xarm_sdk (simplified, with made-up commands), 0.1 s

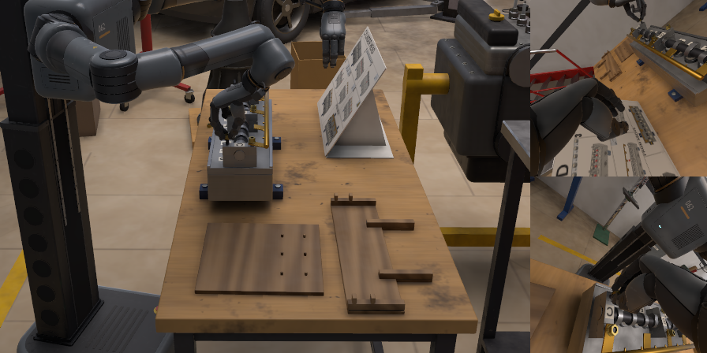R 468 -154 198, -5 10 -99, -99 10 6, 4, tips 16 38 123, 24 58 124, 6 59 124, -14 43 56. L 620 340 235, 1 0 -100, -27 96 0, 20, tips 17 -29 123, 25 -65 125, 6 -65 124, -13 -40 67. Base. Camera 927 -1641 865, -22 87 -45, 97 24 0
right.set_servo_cartesian([468.5, -153.6, 197.6, 176.8, 5.3, -96.1])
right.set_gripper_position(32)
right.move_thumb(16.1, 38.0, 122.6)
right.move_index(24.5, 57.6, 124.3)
right.move_middle(5.6, 58.8, 124.2)
right.move_ring(-13.6, 43.0, 56.0)
left.set_servo_cartesian([620.5, 339.6, 235.1, 179.9, 0.5, -164.6])
left.set_gripper_position(178)
left.move_thumb(17.0, -28.6, 123.2)
left.move_index(25.2, -65.4, 124.8)
left.move_middle(5.6, -65.0, 124.4)
left.move_ring(-13.1, -40.2, 66.6)
base.move(0.0, 0.0, 0.0)

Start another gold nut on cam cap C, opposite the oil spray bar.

right.set_servo_cartesian([468.7, -153.6, 191.5, 176.8, 5.3, -96.1])
right.set_gripper_position(0)
right.move_thumb(19.1, 51.0, 118.6)
right.move_index(23.5, 49.4, 121.3)
right.move_middle(5.6, 50.4, 120.1)
right.move_ring(-13.4, 42.6, 56.3)
left.set_servo_cartesian([620.0, 340.3, 234.9, 180.0, 0.5, -164.6])
left.set_gripper_position(181)
left.move_thumb(17.1, -28.8, 123.3)
left.move_index(25.1, -64.7, 124.2)
left.move_middle(5.6, -64.4, 124.0)
left.move_ring(-13.3, -40.1, 66.0)
